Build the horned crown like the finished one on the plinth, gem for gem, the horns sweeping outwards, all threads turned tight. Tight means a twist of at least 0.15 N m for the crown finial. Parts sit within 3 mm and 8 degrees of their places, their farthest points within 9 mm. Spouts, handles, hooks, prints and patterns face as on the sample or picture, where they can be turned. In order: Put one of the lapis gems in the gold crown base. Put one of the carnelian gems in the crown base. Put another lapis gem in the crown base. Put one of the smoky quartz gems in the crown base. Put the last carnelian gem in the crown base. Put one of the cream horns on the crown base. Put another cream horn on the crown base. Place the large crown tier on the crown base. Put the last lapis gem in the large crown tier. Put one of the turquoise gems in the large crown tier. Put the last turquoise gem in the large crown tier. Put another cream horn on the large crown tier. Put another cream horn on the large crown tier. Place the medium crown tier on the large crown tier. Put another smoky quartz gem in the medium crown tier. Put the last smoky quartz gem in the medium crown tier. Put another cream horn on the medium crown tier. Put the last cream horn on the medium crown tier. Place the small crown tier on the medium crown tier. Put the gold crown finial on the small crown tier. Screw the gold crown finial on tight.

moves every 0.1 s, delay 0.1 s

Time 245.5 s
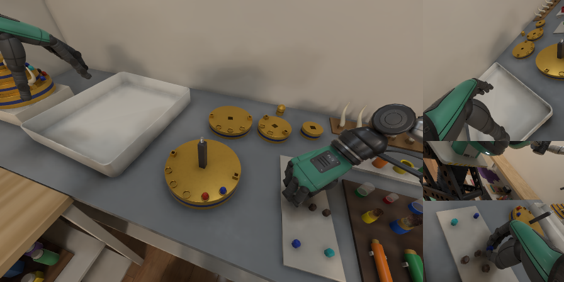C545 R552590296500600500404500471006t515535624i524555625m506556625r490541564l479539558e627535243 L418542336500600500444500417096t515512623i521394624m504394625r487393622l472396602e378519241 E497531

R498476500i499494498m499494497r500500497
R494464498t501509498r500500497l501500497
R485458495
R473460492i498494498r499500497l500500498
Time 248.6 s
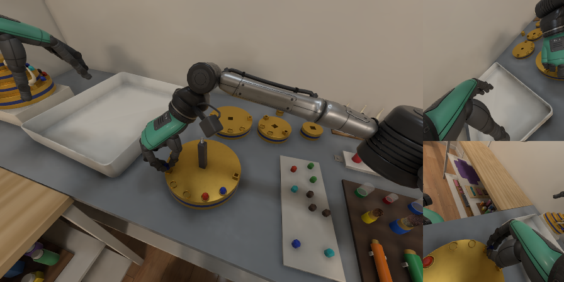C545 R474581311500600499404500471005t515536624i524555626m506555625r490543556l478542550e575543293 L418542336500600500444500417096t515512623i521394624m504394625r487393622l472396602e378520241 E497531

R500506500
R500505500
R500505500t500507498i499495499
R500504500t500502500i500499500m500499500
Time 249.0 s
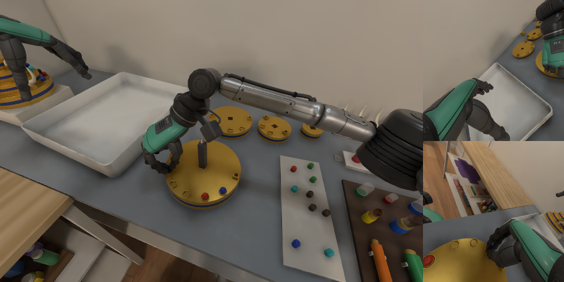C545 R474582312500600500404499471005t514536624i523555625m506555625r490543556l478542550e575544293 L418542336500600500444500417096t515512623i521394624m504394625r487393622l472396602e378520242 E497531

R500502500t500499500i500501500m500501500
R500501500t500499500i500502500m500502500
Rt500499500i500502500m500503501
R500500500t500498500i500503500m500504501
Rt501497500i500504500m500506501
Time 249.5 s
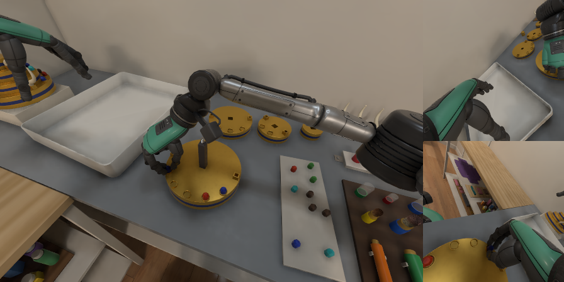C545 R474583311500600500404499471009t514533625i524558626m506556624r490543556l478542550e575544293 L418542336500600500444500417096t515512623i521394624m504394625r487393622l472396602e378520241 E497531

Rm500507501
Rt500499500m500506501
Ri500502500m500502500r500497503l500499501
R500497500t500501500r500498506l501498505
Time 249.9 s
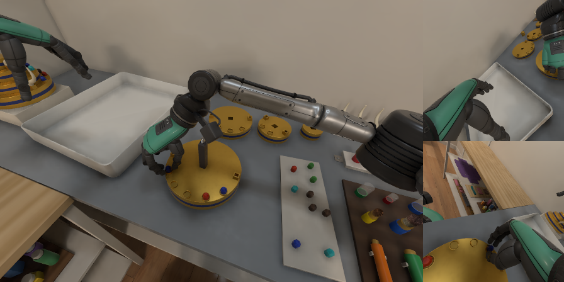C545 R474583311500600499404500471016t514531624i524561626m506563626r490542556l478542551e575544293 L418542336500600500444500417096t515512623i521394624m504394625r487393622l472396602e378520241 E497531

R501492500m501499500r500499505l501497505
R501490500t501505500i500496500m501495500r500500508l501498508
R501492499
Rt501504499i500498499m500498499r500500503l500500503
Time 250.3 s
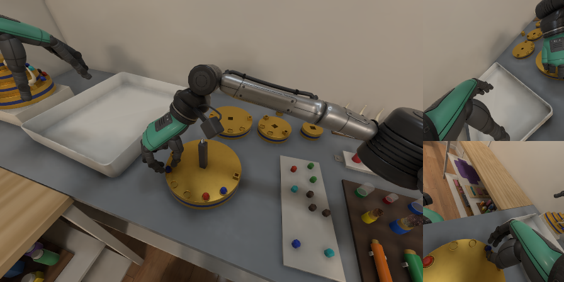C545 R475580312500600500404499471012t515533625i524560626m506560626r490540564l479539558e575543293 L418542336500600500444500417096t515512623i521394624m504394625r487393622l472396602e378520241 E497531

Rt501508497i499496498m500497498r500500499l500501499
Rt500501500i500499500m500499500r499500500l500501500
Rt500497501i500501501m500501501r500500501l500500501
R500500500t500500501i500501500m499500500r500500501l501500500
Rt500500501i500499500m500498500l500499500
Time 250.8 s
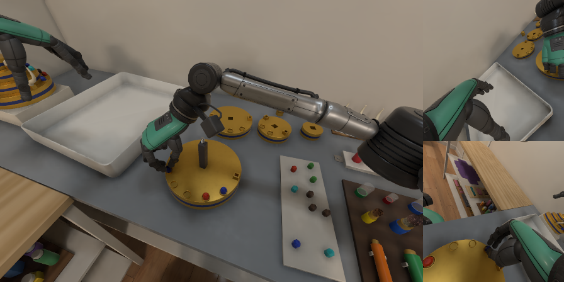C545 R475580311500600500404500471006t515537624i523558625m506558625r490540566l479539559e575543293 L418542336500600500444500417096t515512623i521394624m504394625r487393622l472396602e378520241 E497531

Rt500502500m500499500
Rt500505498i500497499m500497499r500500498l500500499
Rt500501500i501500500m500501500r499500500l500501500
R500501500t500504499i500499500m500499500r499500500
R500504500t500506498i500498499m500497499r500501498l500500498
R501507500i499497499r500500497l501500497
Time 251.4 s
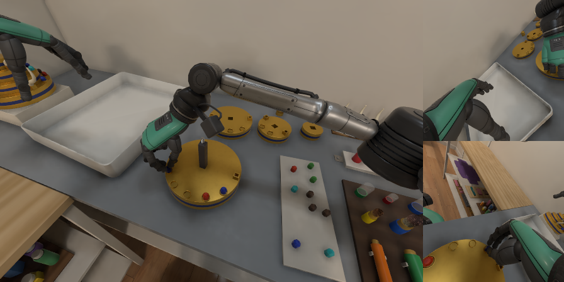C545 R475580312500600500404500471000t515541624i524556625m506556625r489540565l478540559e575543293 L418542336500600500444500417096t515512623i521394624m504394625r487393622l472396602e378520241 E497531

R501510499t500504499i500499500m500498500
Rt500501500i500501501m500499500r500500499
R501504499t500497501i500504501m500503501r500500501l500500501e501498501
R501495499t500491501i500507501m500507501r500500502l500500502
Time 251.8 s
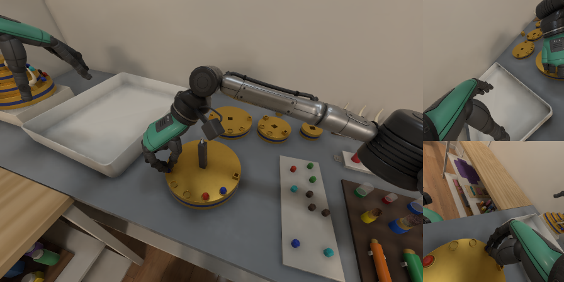C545 R474581312499600500404499471000t516542623i523555625m506555624r490540563l479539556e575544293 L418542336500600500444500417096t515512623i521394624m504394625r487393622l472396602e378520242 E497531

R500482499t499489501i500507500m500507501
R508472493m500505501r500500502l500500502
R524473482t500492500i500506500m500506500r500500502
R539483473t500495500
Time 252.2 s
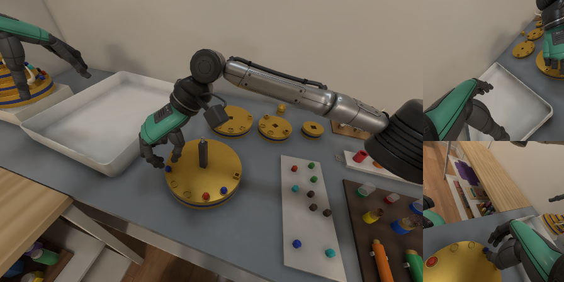C546 R479572308500600500404500471018t515530624i523563625m506563625r490540565l478539559e579539293 L418542335500600500444500417096t515512623i521394624m504394625r487393622l472396602e378519241 E497531

R546495468e549498478
R549503467e550500473
R551505467e552500467
R554506471e551501461
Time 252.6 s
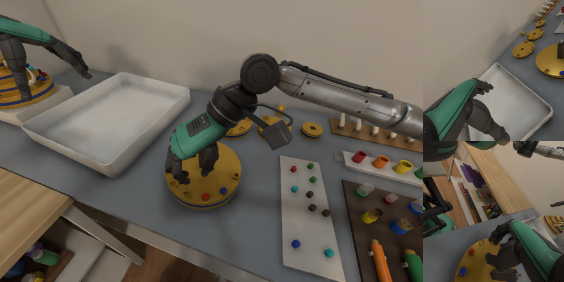C545 R498572296499600500404499471024t515527624i523566625m506566625r490540566l478539559e599539282 L418542336500600500444500417096t515512623i521394624m504394625r487393622l472396602e378520242 E497531

R556505477e549498455
R558505485e545495451
R560505492
R560506501
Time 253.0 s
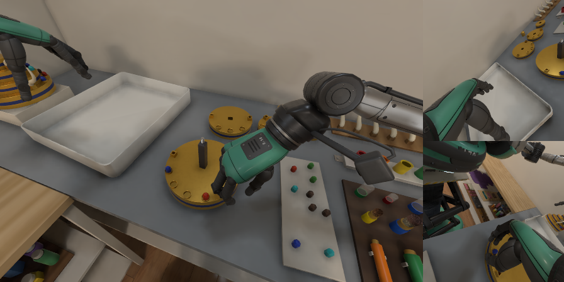C545 R518574289499600500404499471024t515527624i523566625m506566625r490540566l478539559e614538269 L418542336500600500444500417096t515512623i521394624m504394625r487393622l472396602e378519242 E497531

R560506509
R559506514
R558507518
R556511519
